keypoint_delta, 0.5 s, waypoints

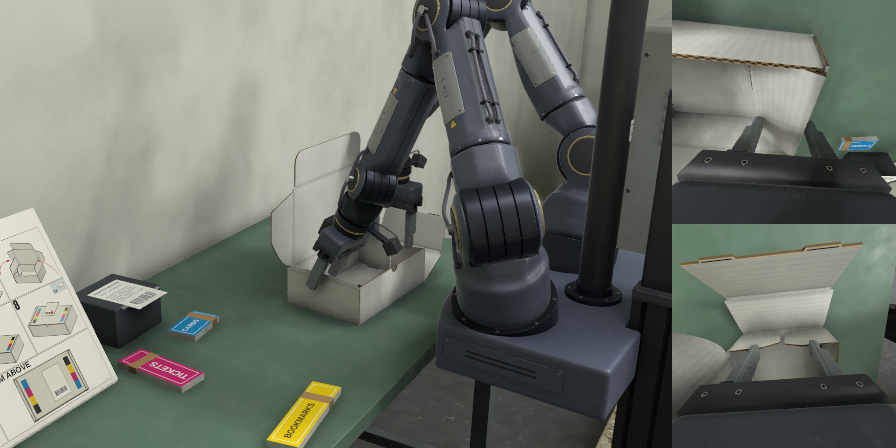R 120 622 1622, 0 100 0, 82 0 -57, 70. L -15 637 1453, -37 89 25, -57 0 -82, 60. Base. Camera 1483, 0 34 94, 100 -1 0

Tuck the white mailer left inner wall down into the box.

R500505500504500497497499502 L493540482489493506489493506 B500500500
